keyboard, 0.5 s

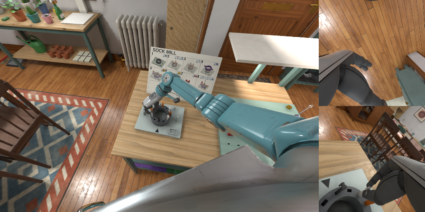R -44 628 415, -2 100 -2, -96 -2 -29, 1, tips 15 36 124, 16 58 125, 7 45 63. L -254 787 -476, 15 25 -96, 18 -96 -22, 96, tips 15 12 123, 21 -106 124, 4 -106 125. Base. Head -21 54. Camera 1505, 0 81 59, 100 0 0

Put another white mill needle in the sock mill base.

R> a1 f4 x1
